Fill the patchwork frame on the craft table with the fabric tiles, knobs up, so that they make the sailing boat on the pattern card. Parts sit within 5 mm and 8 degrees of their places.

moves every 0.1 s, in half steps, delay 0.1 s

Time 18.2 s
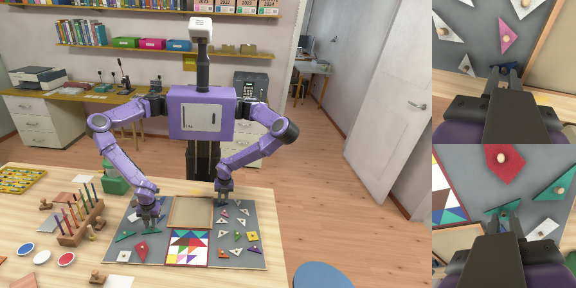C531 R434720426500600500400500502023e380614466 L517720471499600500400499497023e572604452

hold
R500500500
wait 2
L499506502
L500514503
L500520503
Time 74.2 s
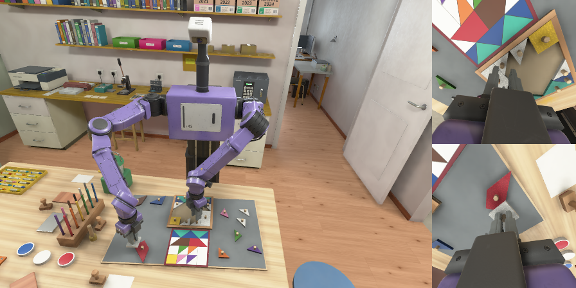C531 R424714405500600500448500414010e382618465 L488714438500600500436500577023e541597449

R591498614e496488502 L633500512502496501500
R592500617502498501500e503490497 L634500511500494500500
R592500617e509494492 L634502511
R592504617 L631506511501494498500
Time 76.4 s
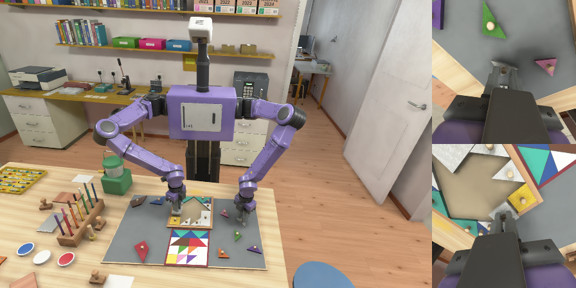C531 R460718451500600500450500414010e391618459 L541722442500600500431500572023e577592456

R502520501 L500516500
R498514499
R497512497 L500506500
R497508497
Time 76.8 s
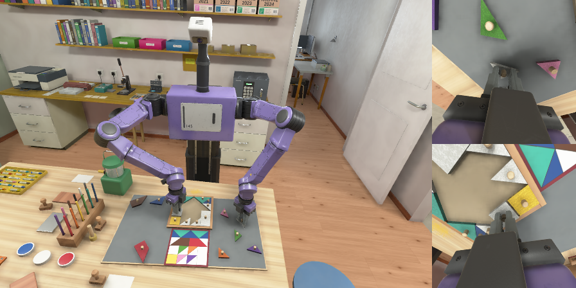C531 R460721451500600500450500414010e391619459 L541724442500600500431500572023e577594455

R498508499
hold
hold
L500500500
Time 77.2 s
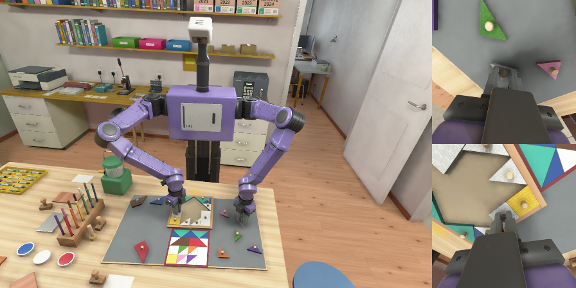C531 R460723451500600500450500414010e392620459 L541724442500600500431500572023e577594455

hold
hold
R500500500500500500513 L500500500500500500485
hold
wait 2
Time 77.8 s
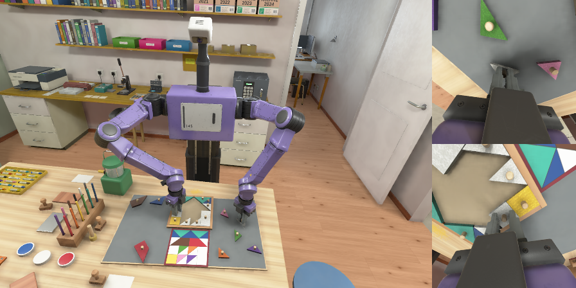C531 R460723451500600500450500414023e392620459 L541724442500600500431500572010e576594455

L500500500500500500497
hold
R500498500
R500496500 L500496500e506500502
R500490500e495500503 L500490500e509494505
R500482500 L500478500e511484509
R497472503500502500500 L496468502500502500500e509476511
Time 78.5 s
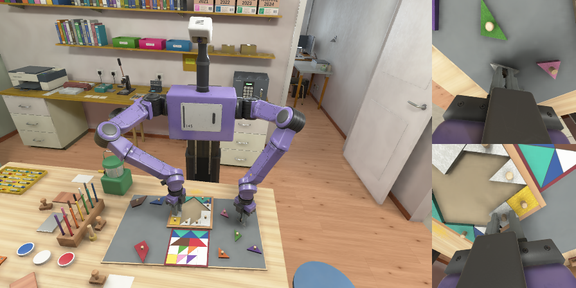C531 R460722451500600500450500414023e391620459 L541723442500600500431500572010e578593456

R493466505 L487460502500508500500
R485464511500504500500 L470458503500522500500
R474470520500508500500 L449464506500538500500
R461476532500512500500 L420472510500560500500
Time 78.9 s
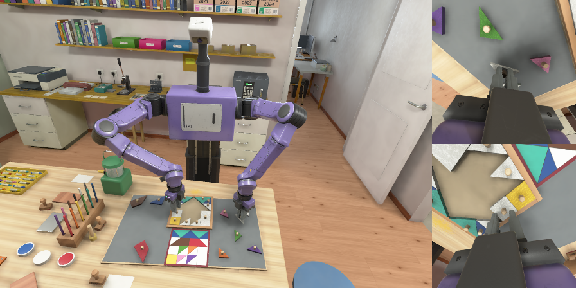C531 R458716452500600500448500415023e388616461 L537716442500600500438500579010e577589457

R448484542500516500500 L392480514500580500500e436502476
R436492553500518500500 L368488517500598500500e420514470
R427500559500520500500 L350496520500610500500e409526468
R425508562500522500500 L347502520500614500500e402536470
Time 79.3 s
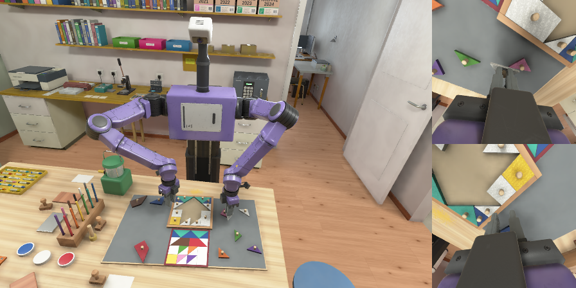C531 R448714460500600500440500420023e378614468 L518714445500600500485500599010e565590452

R430516559500522500500 L351506519500610500500e405542475
R438520552502520501500 L368506517499598502500e417542483
R448522545502516501500 L389508515499582502500e430538489
R460522534502512501500 L416508511499564502500e447532494
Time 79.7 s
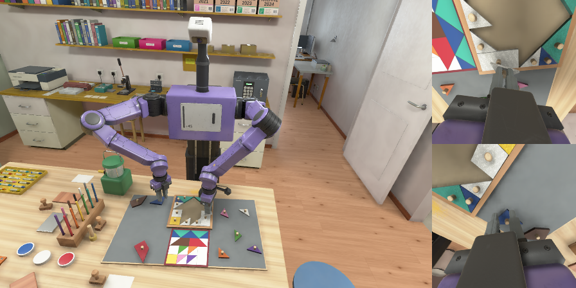C531 R437717469500600500431500428023e368615478 L495715448501600500543500590010e550597449

R472518526500508500500 L440506508499546502500
R481514515 L462504504500530500500
R489508509500502500500 L479504503500516500500
L489502501
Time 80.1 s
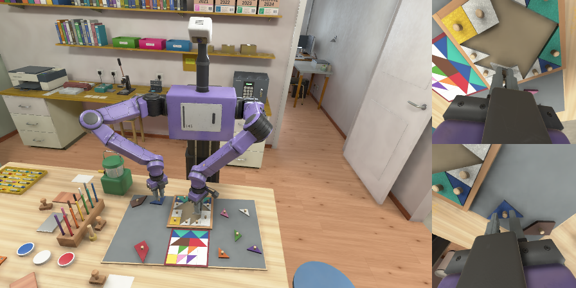C531 R433720473500600500428500430023e365616482 L486716449501600500562500579010e544600449

R499502502
hold
hold
hold
L502506501500502500500
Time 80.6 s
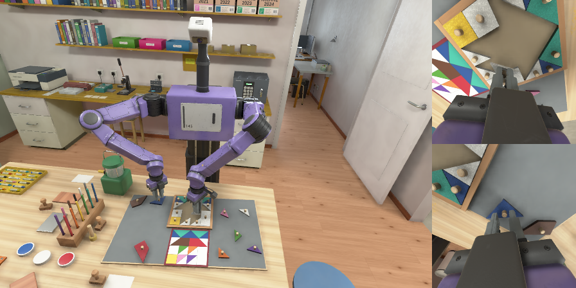C531 R433720473500600500428500430023e365616482 L486716449500600500562500578010e543600449

L503514500
L502522501
L502524501
L502524501
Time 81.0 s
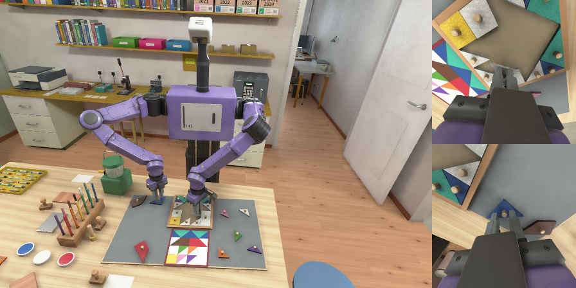C531 R433720473500600500428500430023e365616482 L486719449500600500563500578010e543602448

L501520498
L501516498
L503512500
L503508500
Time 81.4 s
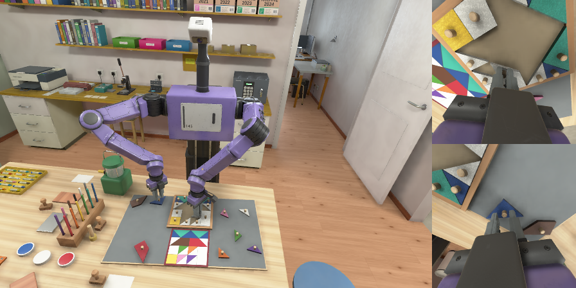C531 R433720473500600500428500430023e365616482 L486722449500600500563500578010e542604448

L502506501
hold
L500502500
hold
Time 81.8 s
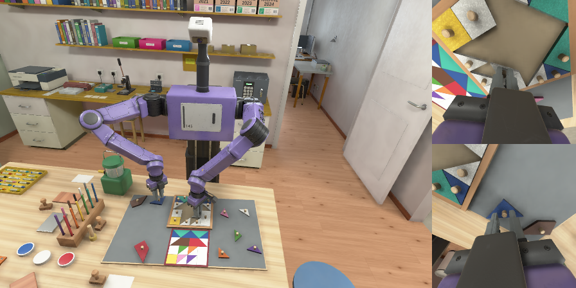C531 R433720473500600500428500430023e365616482 L486723449500600500563500578010e542605448

hold
L500500500500500500513
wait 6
L502498501
L502490501
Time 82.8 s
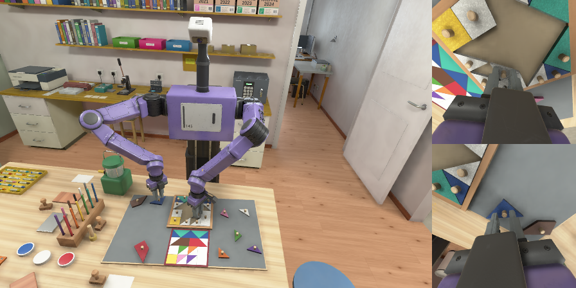C531 R433720473500600500428500430023e365616482 L486723449500600500563500578023e542605448

L500480500e511492499
Re499504502 L503472500500498500500e514482499
L510466501500492500500e520472501
L526466504500482500500e524466503
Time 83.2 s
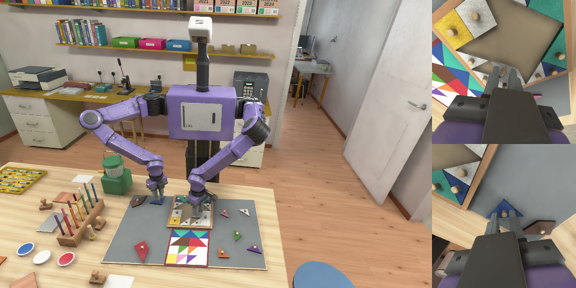C531 R433720473500600500428500430023e365617482 L487719449500600500562500578023e543602448

L542468507500468500500
L565478511500450500500
L586488514500432500500
L600500519500420500500e559468509
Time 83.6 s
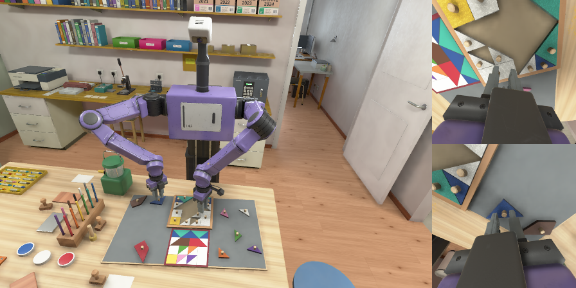C531 R433720473500600500428500430023e365617483 L496715450500600500541500591023e549595449

L606510518502416501500e563478510
L600518519502420501500e560490510
L588522515500430500500e552498508
L568522514501446498500
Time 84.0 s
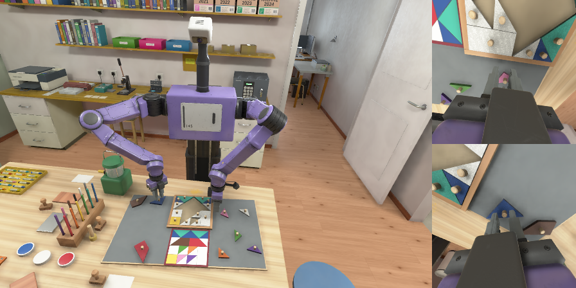C531 R433720473500600500428500430023e365617483 L511716453499600500501500600023e558592450

L549518511501462498500
L532514506501476498500
L519508503500486500500
L510506501500492500500
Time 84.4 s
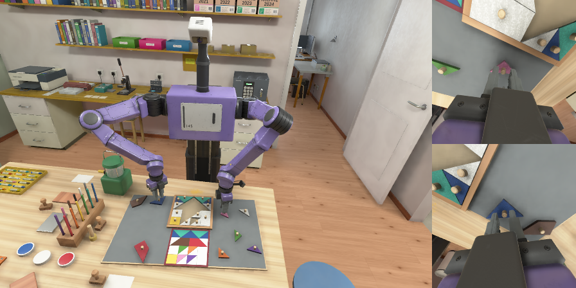C531 R433720473500600500428500430023e365617483 L519720455500600500478500597023e564593451

L504502501
hold
hold
L500506500
L499514502
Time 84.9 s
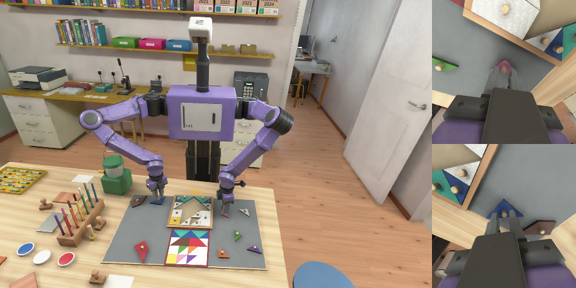C531 R433720473500600500428500430023e365617483 L520720455500600500476500597023e564594451

L499522502
L500522500
L500518500
L500512500
